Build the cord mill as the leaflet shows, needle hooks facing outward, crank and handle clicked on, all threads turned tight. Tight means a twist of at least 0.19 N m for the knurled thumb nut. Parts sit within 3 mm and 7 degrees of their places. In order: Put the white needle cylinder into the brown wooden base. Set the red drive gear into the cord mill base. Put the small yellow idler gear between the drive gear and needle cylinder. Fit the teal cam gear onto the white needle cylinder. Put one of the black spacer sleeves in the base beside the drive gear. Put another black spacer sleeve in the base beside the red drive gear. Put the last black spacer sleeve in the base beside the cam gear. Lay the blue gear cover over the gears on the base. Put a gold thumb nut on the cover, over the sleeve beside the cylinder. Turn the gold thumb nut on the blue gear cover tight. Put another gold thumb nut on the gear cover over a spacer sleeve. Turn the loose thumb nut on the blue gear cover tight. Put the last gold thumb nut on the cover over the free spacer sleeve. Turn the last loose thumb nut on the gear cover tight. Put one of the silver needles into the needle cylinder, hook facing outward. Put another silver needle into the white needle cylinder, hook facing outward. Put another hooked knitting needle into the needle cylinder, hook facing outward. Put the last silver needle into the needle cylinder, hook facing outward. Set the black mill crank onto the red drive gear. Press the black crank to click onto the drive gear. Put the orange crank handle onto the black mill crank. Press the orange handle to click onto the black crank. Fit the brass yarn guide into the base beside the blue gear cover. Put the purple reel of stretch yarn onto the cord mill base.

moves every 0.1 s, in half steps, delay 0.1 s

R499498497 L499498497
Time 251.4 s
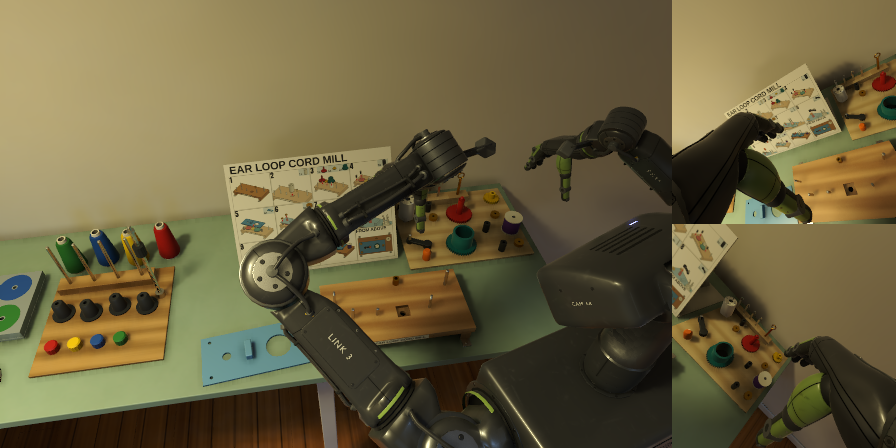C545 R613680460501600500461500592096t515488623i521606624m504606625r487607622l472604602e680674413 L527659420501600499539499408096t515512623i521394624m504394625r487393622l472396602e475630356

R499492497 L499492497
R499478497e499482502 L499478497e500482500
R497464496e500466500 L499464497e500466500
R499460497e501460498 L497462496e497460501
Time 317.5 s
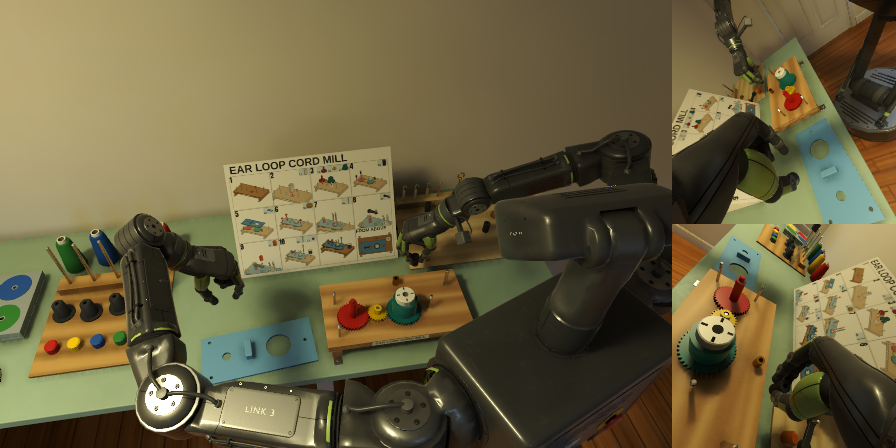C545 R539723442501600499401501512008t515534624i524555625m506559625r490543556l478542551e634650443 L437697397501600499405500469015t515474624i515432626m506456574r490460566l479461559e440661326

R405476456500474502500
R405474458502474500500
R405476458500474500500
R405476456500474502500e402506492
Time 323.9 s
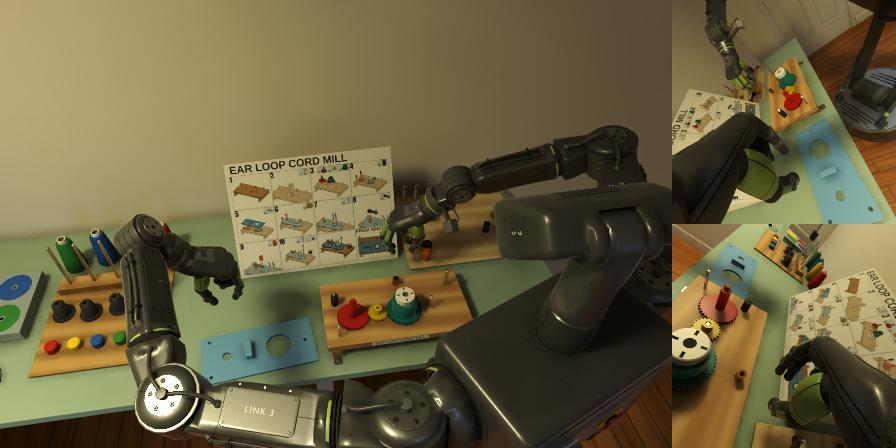C545 R536720449499600500401499513030t515524624i524569625m506569625r490540566l479539559e630649443 L437697397501600499405500469015t515474624i515432626m506456574r490460566l479461559e440661326

R591498557500524498500
R591500557500524498500
R593498557500526500500
R593498555500526500500e559502468
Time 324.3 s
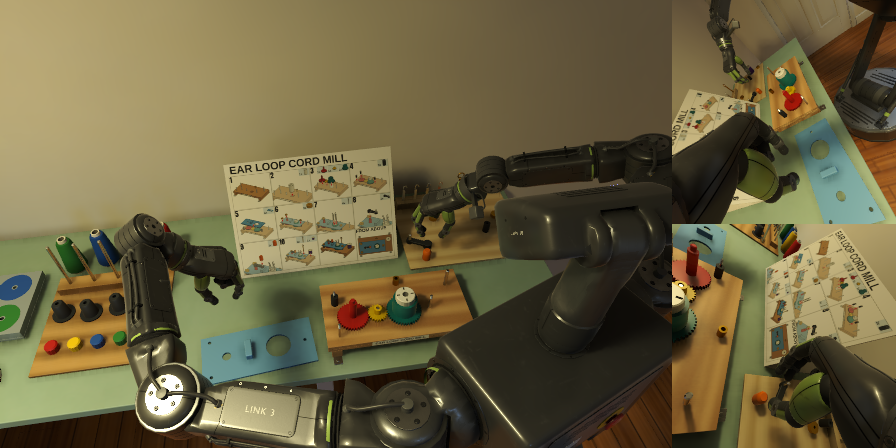C545 R556720461500600500405500531030t515524624i524569625m506569625r490540566l479539559e648650438 L437697397501600499405500469015t515474624i515432626m506456574r490460566l479461559e440661326

R591498555500526498500
R591498557500526498500
R593498557498526500500
R591500555500526500500
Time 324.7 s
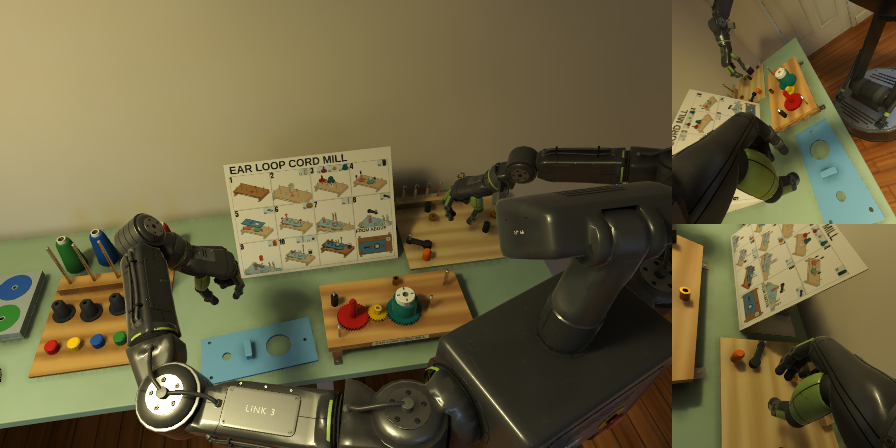C545 R576720474500600500413500549030t515524624i524569625m506569625r490540566l479539559e661651430 L437697397501600499405500469015t515474624i515432626m506456574r490460566l479461559e440661326

R591502555500526498500
R582520550500522498500
R563550539500518500500
R541570524500512500500e494510503
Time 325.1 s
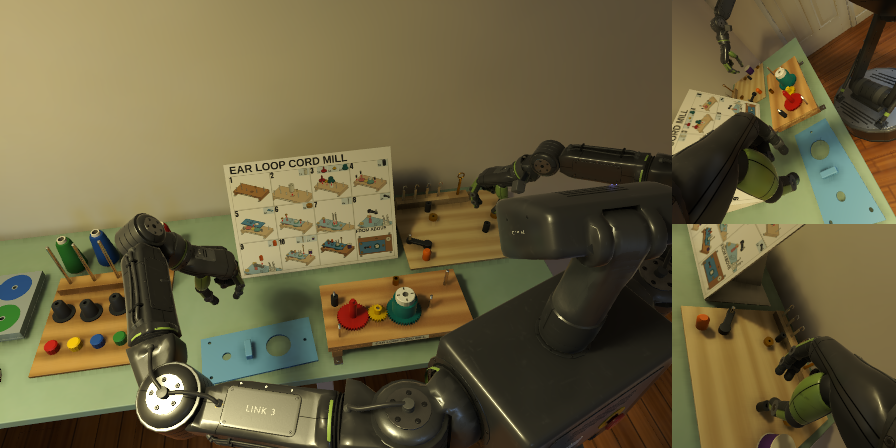C545 R594723485500600499423501564030t515524624i524569625m506569625r490540566l479539559e668654424 L437697397501600499405500469015t515474624i515432626m506456574r490460566l479461559e440661326

R519568511
R504546503502502498500
hold
R499500496
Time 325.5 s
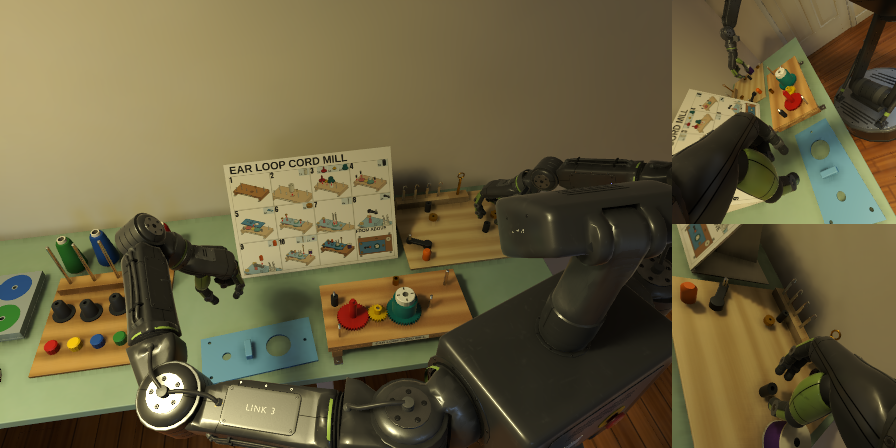C545 R598736488501600499426501567030t515524624i524569625m506569625r490540566l479539559e667656426 L437697397501600499405500469015t515474624i515432626m506456574r490460566l479461559e440661326

hold
hold
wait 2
R498498498
hold
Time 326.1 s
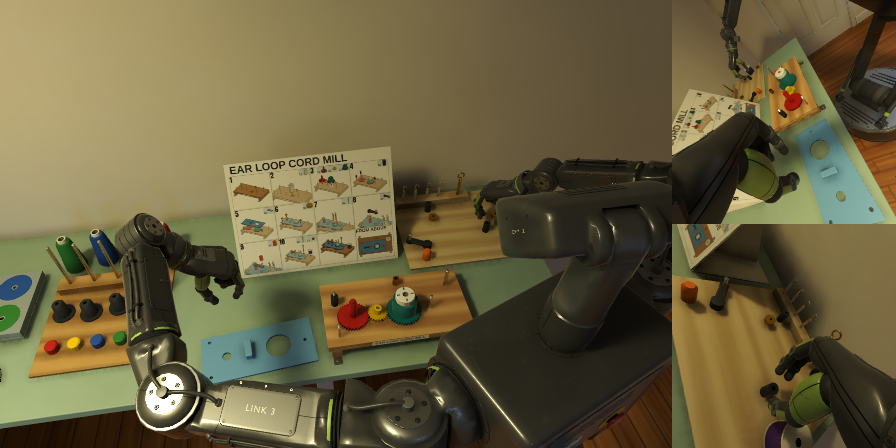C545 R597736487501600500426501567030t515524624i524569625m506569625r490540566l479539559e667656426 L437697397501600499405500469015t515474624i515432626m506456574r490460566l479461559e440661326

R498496498
hold
hold
R500516498500500502500
R500532498t500506500i500495500m500495500
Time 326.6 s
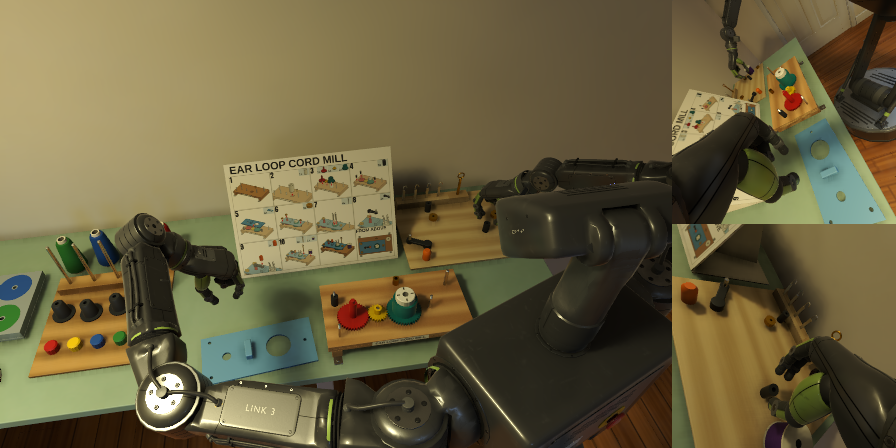C545 R597736487501600500426501567030t515524624i524569625m506569625r490540566l479539559e666656426 L437697397501600499405500469015t515474624i515432626m506456574r490460566l479461559e440661326

R502534498500500502500
R500524500i500494500m500495500
R500512498t500505500i500494500m500495500
R500504498i500494500m500495500
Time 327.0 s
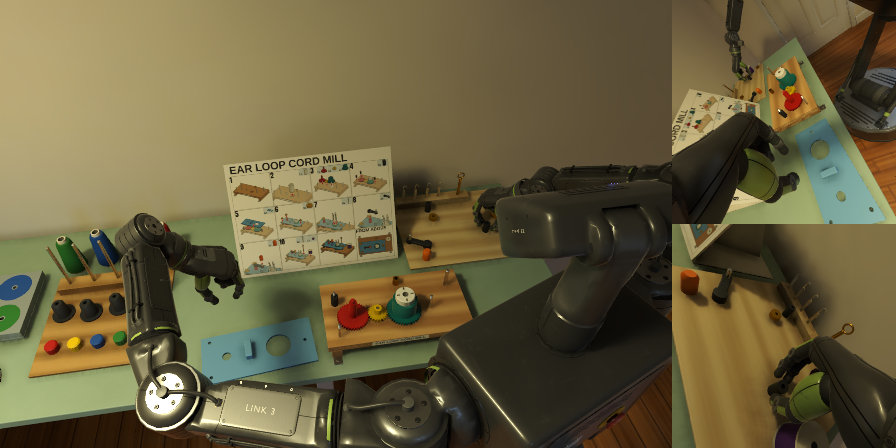C545 R597743487499600499426500567019t515530624i524564626m506564625r490540566l479539559e665658427 L437697397501600499405500469015t515474624i515432626m506456574r490460566l479461559e440661326

Rt500504500i500494500m500495500
Rt500505500i500494500m500495500
Rt500500499i500494500m500500499
Rt500504499i499498499m500498499
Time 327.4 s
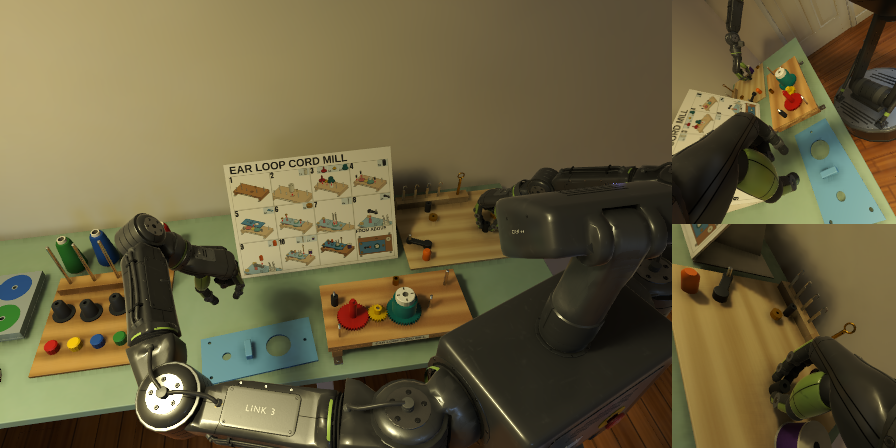C545 R597743487499600499426500567011t515532625i524557626m506560626r490540566l479539559e664658427 L437697397501600499405500469015t515474624i515432626m506456574r490460566l479461559e440661326

Rt501511497i499496498m500495498r500501498l500500499
Rt502517495i498495497m499492497r500500497l500500497
Rt502513496i499495498m499494498
Rt502513496i499494498m499493497r500500497
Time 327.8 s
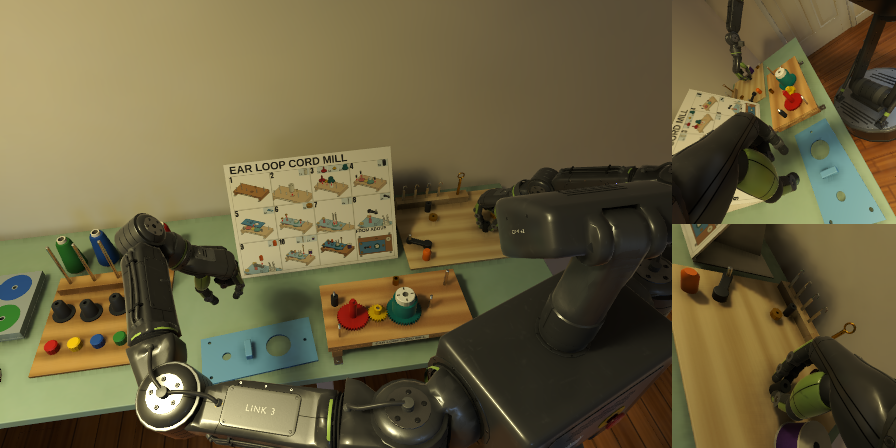C545 R597743488499600499426500567009t515534624i524556625m506560625r490540564l479539557e664658427 L437697397501600499405500469015t515474624i515432626m506456574r490460566l479461559e440661326

Rr500500497l501501498
Rt501512497r500500497l501501498
R500492498
R500470498r500500497l500500498
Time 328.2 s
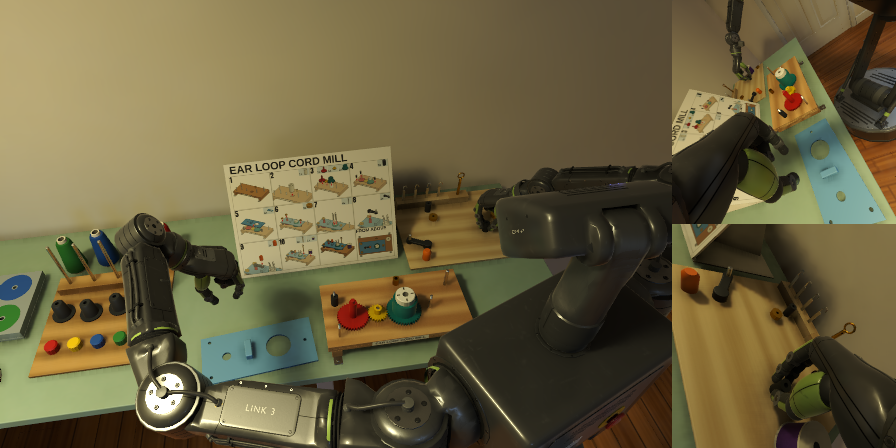C545 R597743487499600499426500567008t516535624i524556625m506560626r490540561l479540555e664658427 L437697397501600499405500469015t515474624i515432626m506456574r490460566l479461559e440661326

R500444498
R501416496
R501398496t500511496m500492497r500501498l500501498
R490392488498498500500t500512496e514476484
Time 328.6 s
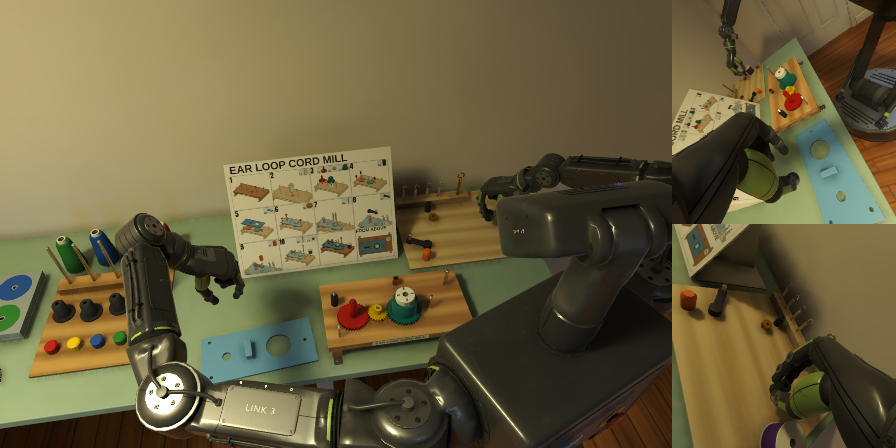C545 R597730488499600500426500567008t515535625i524556625m506560626r491540559l479540553e668656424 L437697397501600499405500469015t515474624i515432626m506456574r490460566l479461559e440661326

R475400476498496500500t500514495i498494498m500491496e505476493
R452430457500492500500t500516495i498493498m500490496r499501499l500501499e498484502
R432464438500488500500t500516494i498493497e488490510
R419484430500486500500m500490495r499501499e479488519
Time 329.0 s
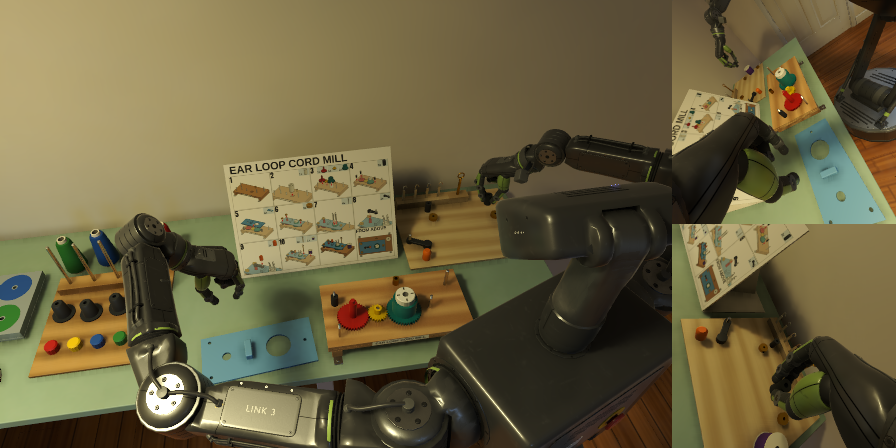C545 R590712481499600499423500564008t515535624i524555625m506560626r490541557l478541551e670652422 L437697397501600499405500469015t515474624i515432626m506456574r490460566l479461559e440661326

R415494428500484500500r500501499e472486524
R415498426500484500500e464486529
R418500424500486500500e457486532
R417498426500486500500
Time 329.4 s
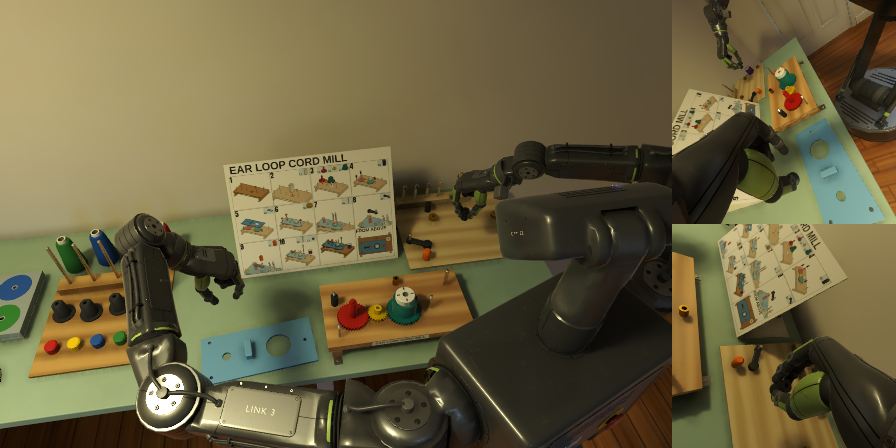C545 R571711466500600500416500555007t515535624i524555625m506559625r490542556l478542551e664649427 L437697397501600499405500469015t515474624i515432626m506456574r490460566l479461559e440661326

R417498426498486500500
R417498426498486502500
R415500426500486502500e430484537
R417498426500484500500
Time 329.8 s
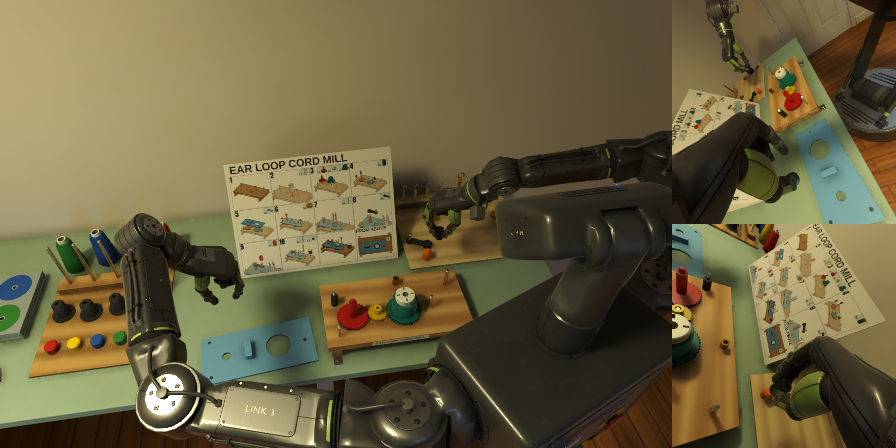C545 R553711450500600499411500546007t515535624i524555625m506559625r490542556l478542551e652647435 L437697397501600499405500469015t515474624i515432626m506456574r490460566l479461559e440661326

R417496426500484500500
R417498426500486502500
R419500426500486502500
R419498426500486500500e399492516
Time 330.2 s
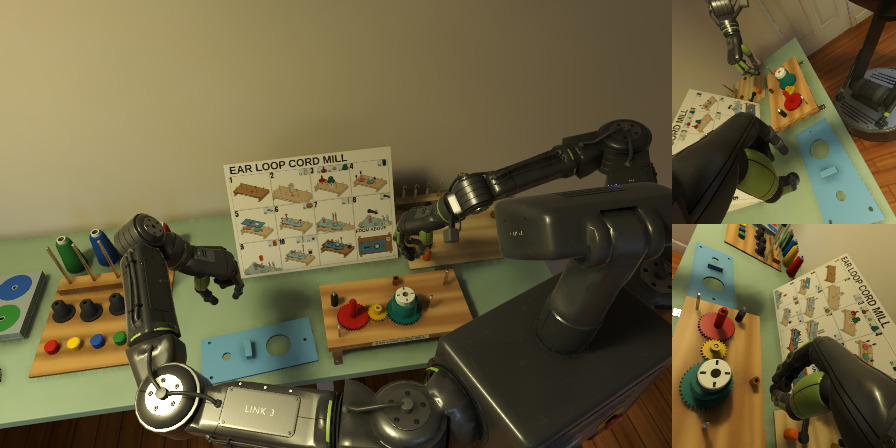C545 R535711434500600499407500536007t515535624i524555625m506559625r490542556l478542551e634645442 L437697397501600499405500469015t515474624i515432626m506456574r490460566l479461559e440661326

R419498426500486500500e396492510
R419498428500486502500e397496502
R419498428500486502500
R419496426500486502500
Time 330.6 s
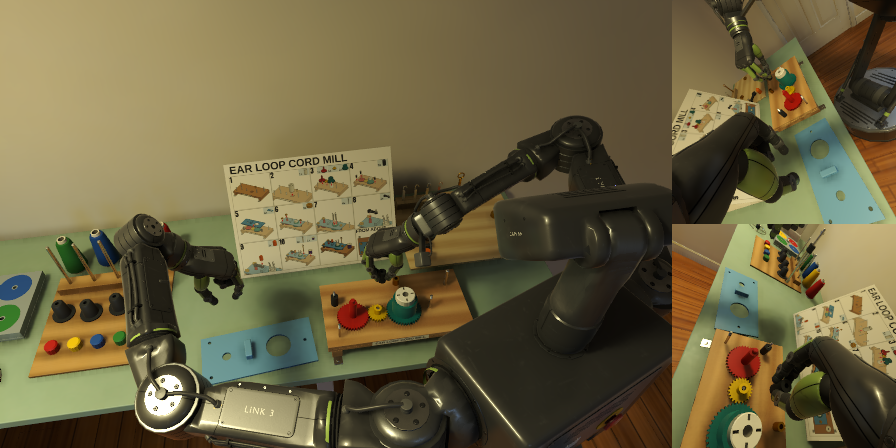C545 R517711418500600499403501525007t515535624i524555625m506559625r490542556l478542551e611643444 L437697397501600499405500469015t515474624i515432626m506456574r490460566l479461559e440661326

R421498426500486502500
R425508431500486502500e404510477
R434520440500488500500e413516474
R457530460500492500500e442524482
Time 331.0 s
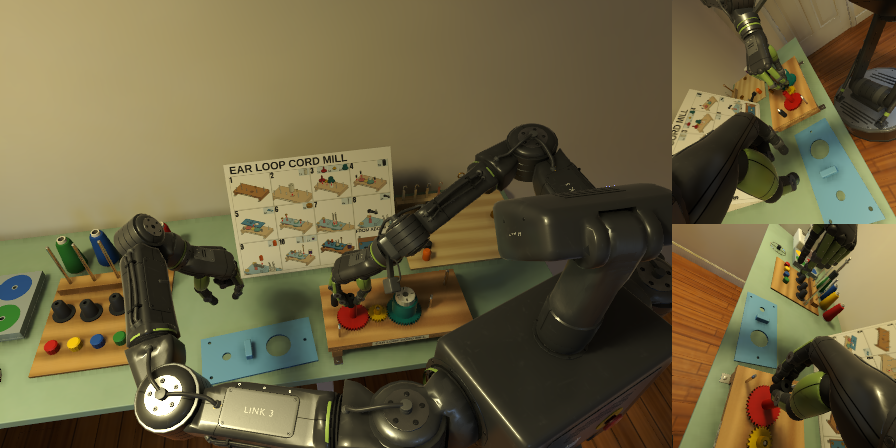C545 R500713403500600499401500515007t515535624i524555625m506559625r490542556l478542551e590645441 L437697397501600499405500469015t515474624i515432626m506456574r490460566l479461559e440661326

R480534481500496502500e473524492
R497522495e488516496
R504508499e496512499
Re498506500
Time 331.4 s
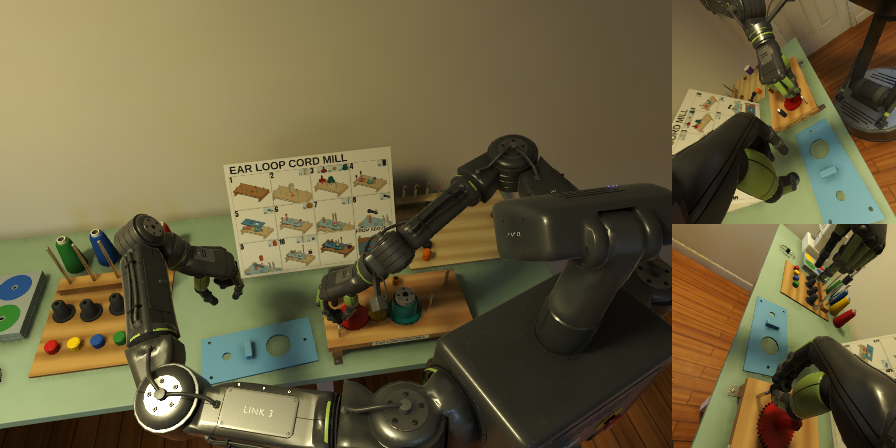C545 R495719399500600499401500512007t515535624i524555625m506559625r490542556l478542551e581649438 L437697397501600499405500469015t515474624i515432626m506456574r490460566l479461559e440661326

hold
R502498500t500516494i499495498r500501500
hold
R502500498504500501500
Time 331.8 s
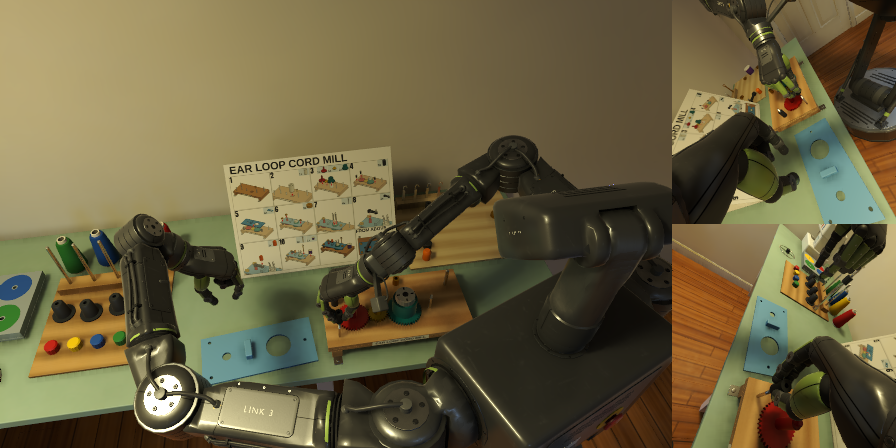C545 R495719399500600499401500512008t515535624i524555625m506560625r490542556l478542551e581649438 L437697396501600499405500469015t515474624i515432626m506456574r490460566l479461559e440661326

R503506496508500503500
R503512496508500503500
R503514496506500503500
R502512498
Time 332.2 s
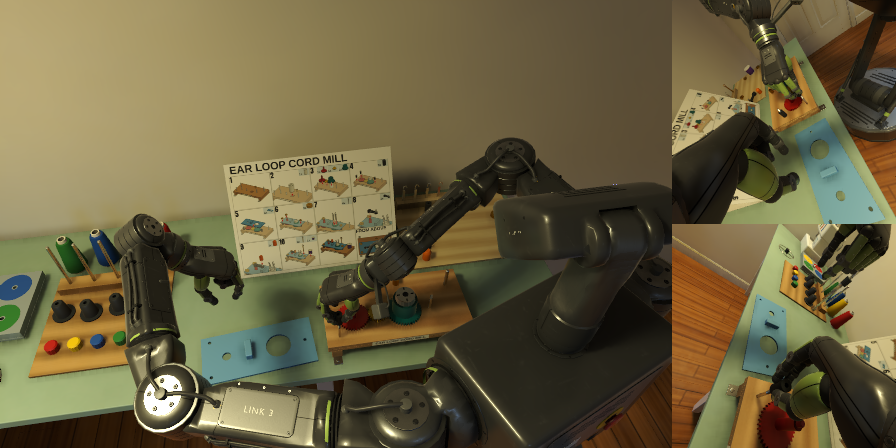C545 R495721399498600503401498512007t515535624i524555625m506560625r490543556l478542551e581650438 L437697396501600499405500469015t515474624i515432626m506456574r490460566l479461559e440661326

R504510499
R504512499
R504518499
R502522500
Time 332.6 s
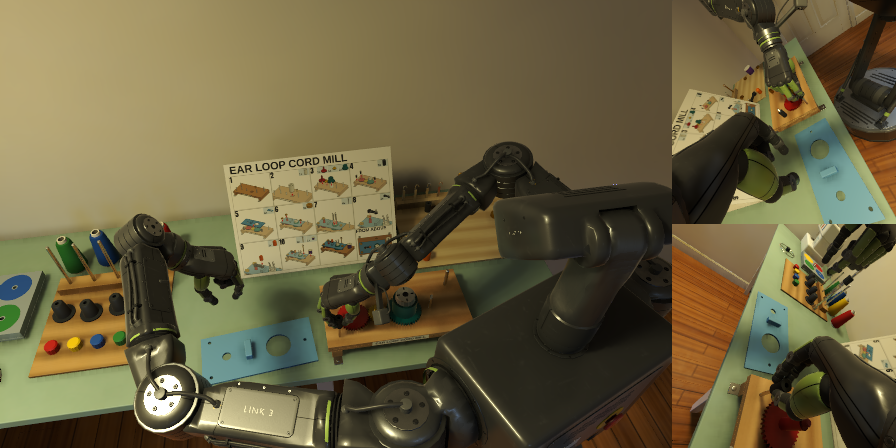C545 R495724399498600504401498512007t515535624i524555625m506560625r490543556l478542551e580653438 L437697397501600499405500469015t515474624i515432626m506456574r490460566l479461559e440661326

R502524500
R502526498
R502526500e494514497
R502526500
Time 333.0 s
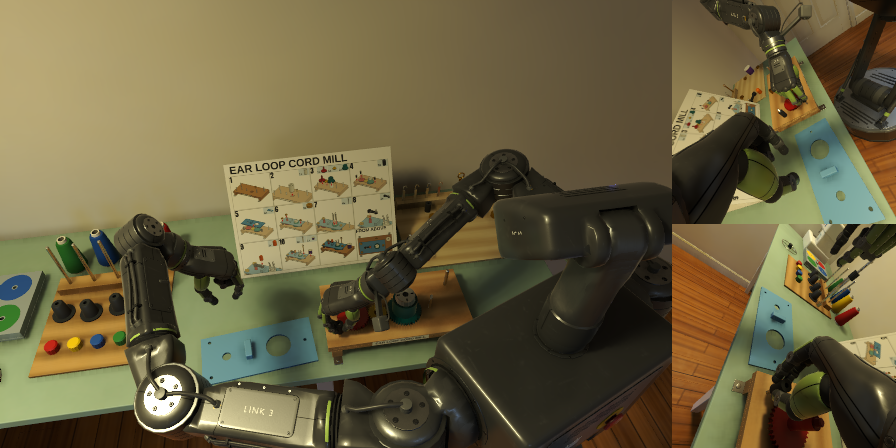C545 R495730399498600504401498512008t515535624i524555625m506560625r490543556l478542551e580657438 L437697397501600499405500469015t515474624i515432626m506456574r490460566l479461559e440661326

R502524500
R502518500
hold
hold
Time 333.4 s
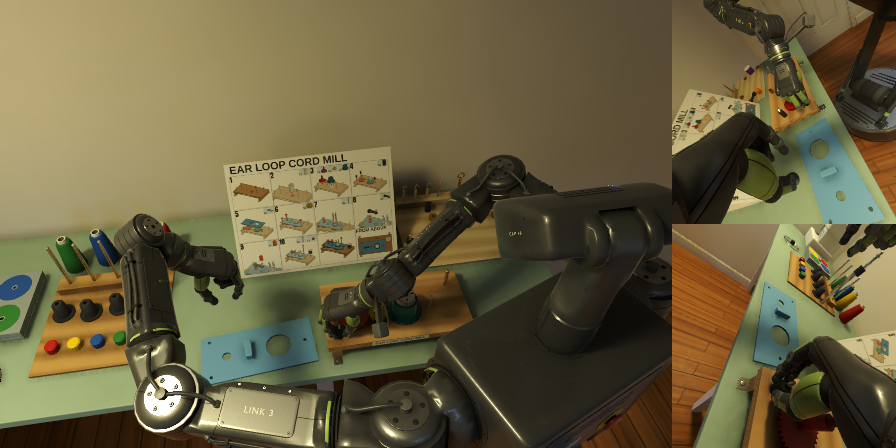C545 R495734399498600504401498512008t515535624i524555625m506559625r490543556l478542551e579660437 L437697397501600499405500469015t515474624i515432626m506456574r490460566l479461559e440661326

hold
Rt499512496i499496499m500492496
Rt500504499i500499500m500497499
Rt500499500i500501500m500501500
Rt500497500i500503500m500503500
Rt500495500i500505500m500505500
Rt500492500i501512500m500508500r500499502l500498504
Rt500494500i500511500m500505500r500498506l500499503
R502498498t500497500i499507500r500499504l501498506
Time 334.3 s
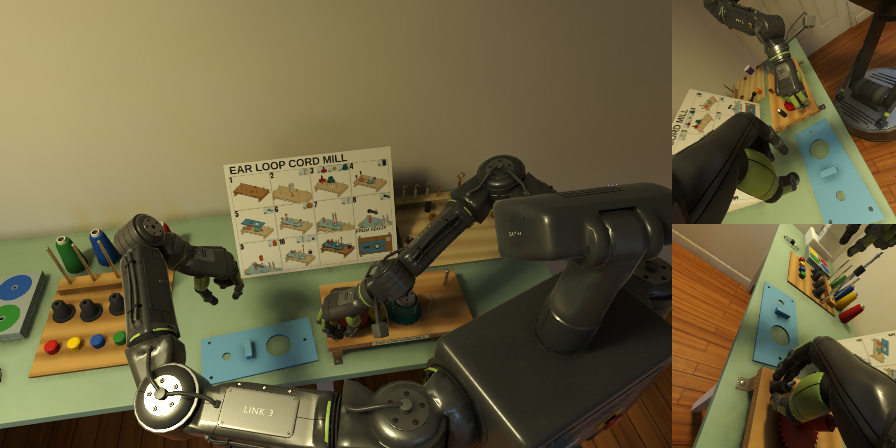C545 R495734399498600504401498512019t515529624i525561625m506565625r490543557l478541552e579660437 L437697397501600499405500469015t515474624i515432626m506456574r490460566l479461559e440661326

Rr500499503l500500503
Ri499499500r500500502l500500503
Rl500500502
Rr500500502
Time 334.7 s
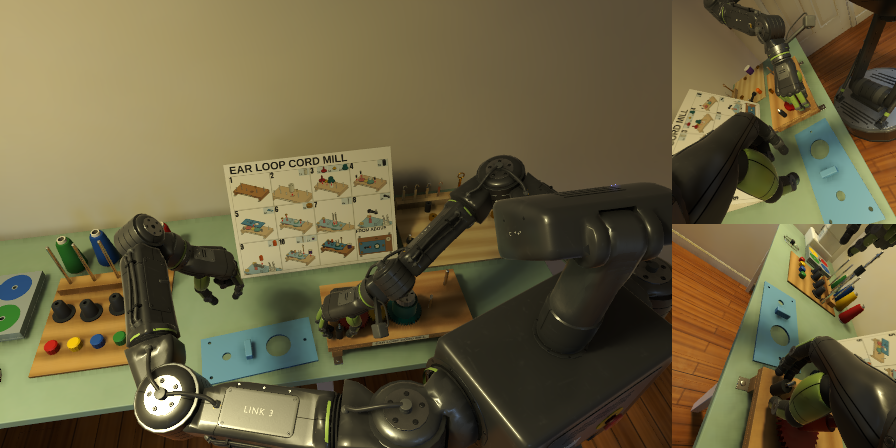C545 R495734399498600504401498512027t515526624i523567625m506567625r490541562l478540557e579661437 L437697397501600499405500469015t515474624i515432626m506456574r490460566l479461559e440661326

Rr500500502
Rr500500502l500500501
Rr500500502
R504498499
R506498499r500499501
Rr500499501l501499501
hold
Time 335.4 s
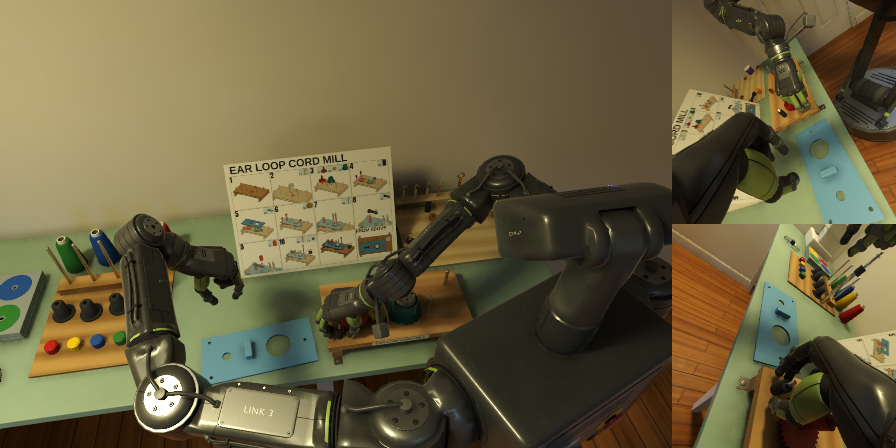C545 R495734399498600504401498512027t515526624i523567625m506567625r490541565l478540559e579661437 L437697397501600499405500469015t515474624i515432626m506456574r490460566l479461559e440661326

R502498500
hold
R502486500
R502466498
R502450498
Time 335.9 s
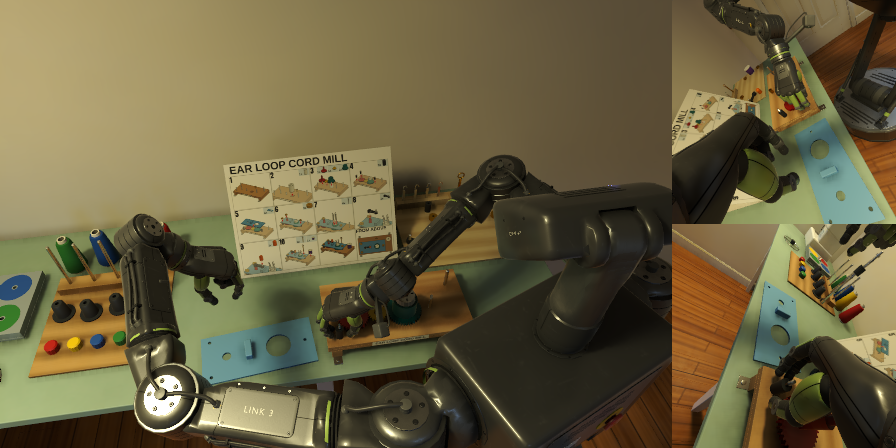C545 R495734399498600504401498512027t515526624i523567625m506567625r490540566l479539560e579660438 L437697397501600499405500469015t515474624i515432626m506456574r490460566l479461559e440661326

R502442498e502454500
R507430507t500499500i500502500m500502500
R517418521502498500500
R530426543504494501500
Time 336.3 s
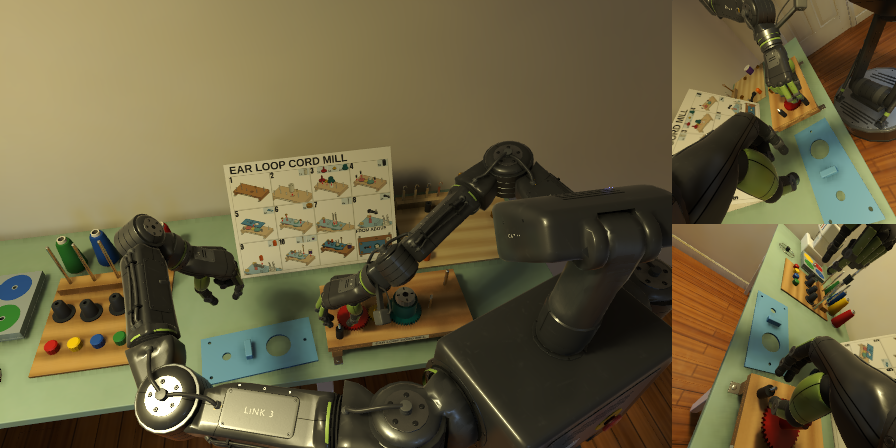C545 R496722400498600504401497512027t515526624i523567625m506568625r490540566l479539560e581651438 L437697396501600499405500469015t515474624i515432626m506456574r490460566l479461559e440661326

R545456569506492501500
R553480584508490501500e580476521
R556494589510490501500e580482517
R556498591510490501500e583490514
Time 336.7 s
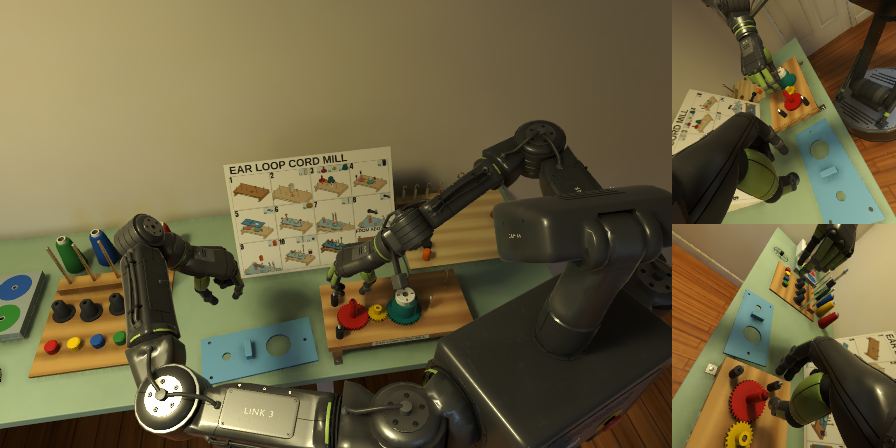C545 R504711413497600508400496507029t515525624i523569625m506569625r490540566l479539560e596643442 L437697397501600499405500469015t515474624i515432626m506456574r490460566l479461559e440661326

R556500589508490501500e578492507
R556498589510490501500
R558498589510490501500
R558498591510490501500
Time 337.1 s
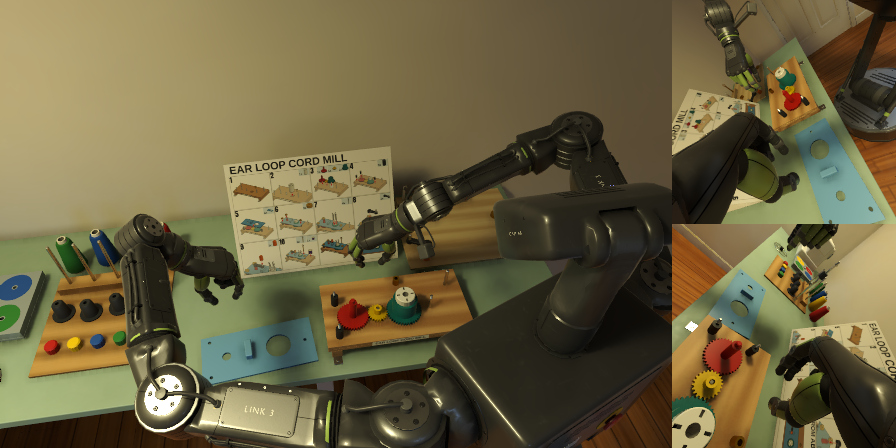C545 R515711433495599515400495499029t515525624i523569625m506569625r490540566l479539560e613640444 L437697397501600499405500469015t515474624i515432626m506456574r490460566l479461559e440661326

R556498591510490499500
R556498589510488499500
R556498589510488499500
R558498589510490499500
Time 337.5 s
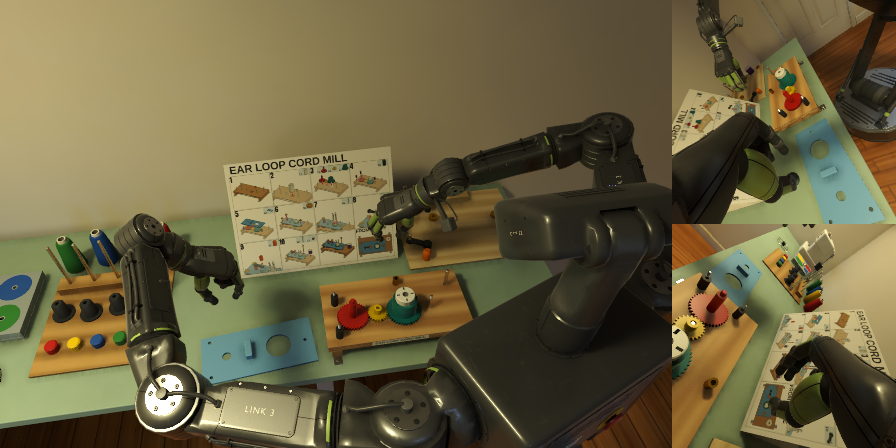C545 R527711453493598521401495491029t515525624i523569625m506569625r490540566l479539560e627642443 L437697397501600499405500469015t515474624i515432626m506456574r490460566l479461559e440661326

R558498589510490499500e539528495
R556500589510490499500e531530496
R556500589510490499500e523530497
R556500589510488499500e514526498
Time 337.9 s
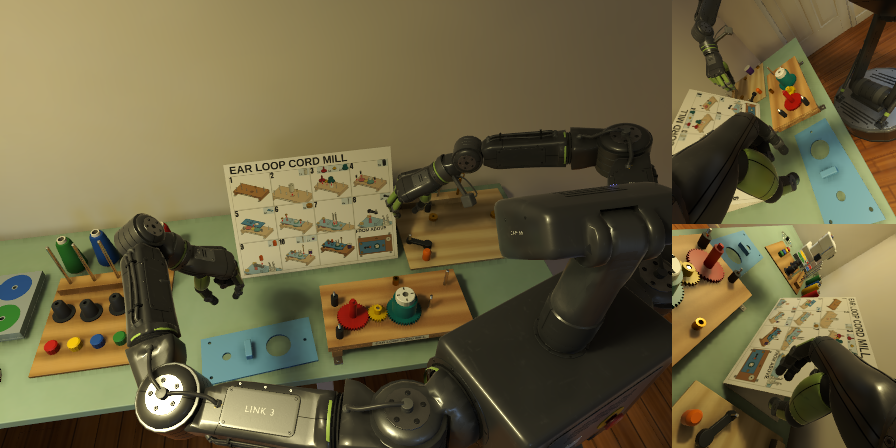C545 R539711472491596527401496483029t515525624i523569625m506569625r490540566l479539560e636648442 L437697397501600499405500469015t515474624i515432626m506456574r490460566l479461559e440661326

R556498589512488500500
R556496589512490500500
R557500587510490499500
R551514582510490499500
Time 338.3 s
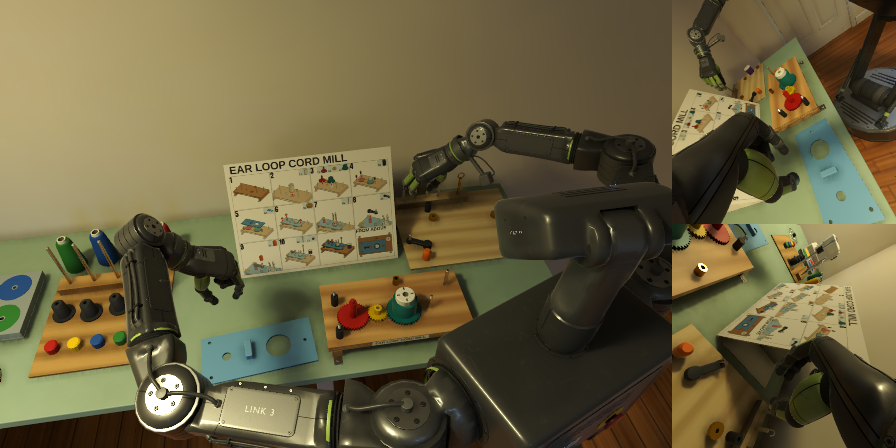C545 R551711492489594533403497475029t515525624i523569625m506569625r490540566l479539560e639653441 L437697397501600499405500469015t515474624i515432626m506456574r490460566l479461559e440661326

R545540571510492499500
R531568551506494499500
R517590525504498499500e471544506
R505590507
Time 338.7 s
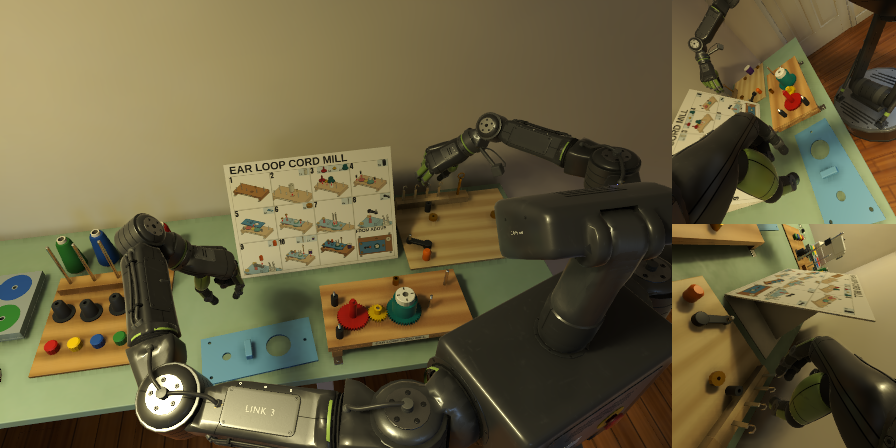C545 R560719508487592537405499469029t515525624i523569625m506569625r490540566l479539560e634662443 L437697397501600499405500469015t515474624i515432626m506456574r490460566l479461559e440661326

R502572498
R500546498
R500518498
hold
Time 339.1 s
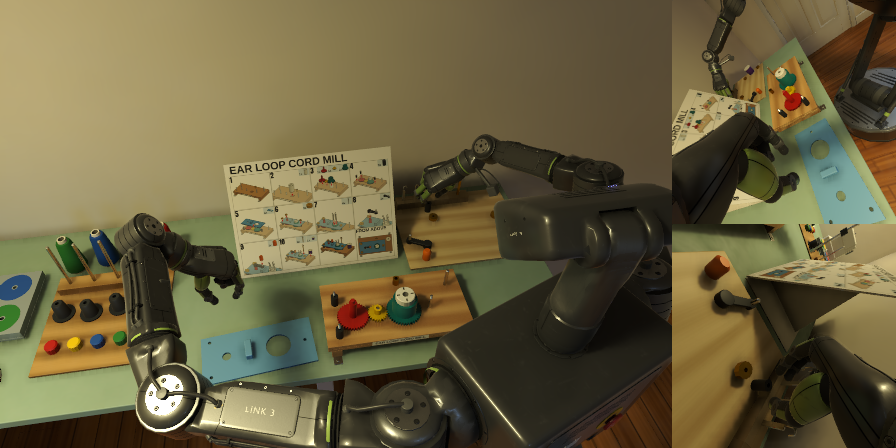C545 R561736509487592538405500469029t515525624i523569625m506569625r490540566l479539560e631670443 L437697397501600499405500469015t515474624i515432626m506456574r490460566l479461559e440661326

hold
R502498498
R502502498
R499516496
